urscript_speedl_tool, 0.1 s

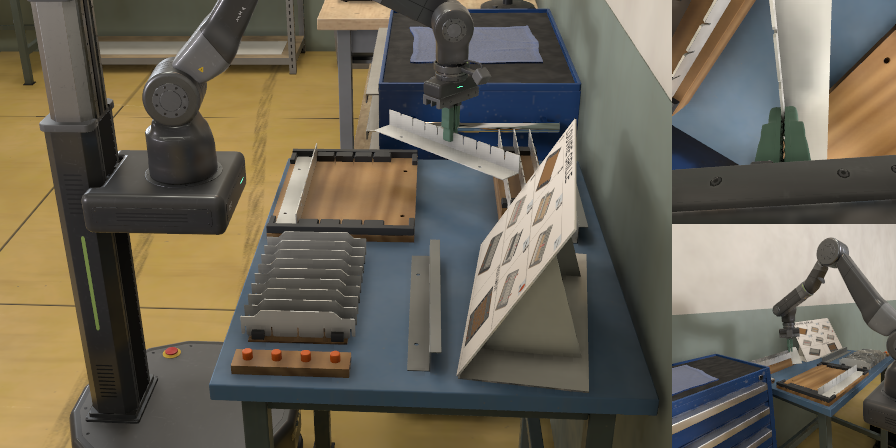R 211 712 1790, 1 100 0, -77 1 -64, 2. Base. Camera 853, -1 45 89, 100 3 0

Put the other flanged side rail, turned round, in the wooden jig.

speedl(in_tool([-0.069, 0.044, -0.018, -0.05, 0.03, -1.41]), a=5)
rq_move(255)
set_base([0.000, 0.000, 0.00])
